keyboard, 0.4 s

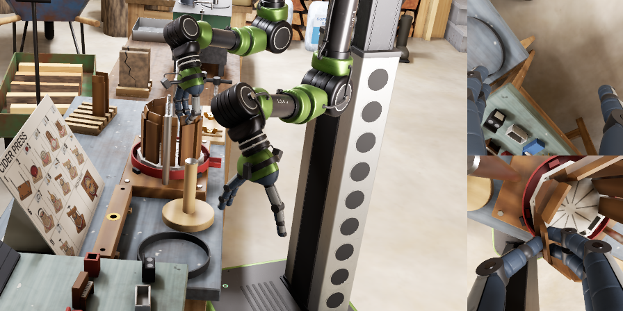R -71 700 1622, -5 99 9, -56 -10 82, 1, tips 0 -9 144, 12 8 146, -12 9 146. L 98 695 1129, 0 100 0, 77 0 -64, 126, tips 0 75 145, 12 -74 147, -12 -74 147. Base. Camera 905, 4 44 90, 100 -8 0

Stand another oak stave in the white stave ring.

R> f2 x1 thumb 0 -12 7 index 0 9 5 middle 0 8 4
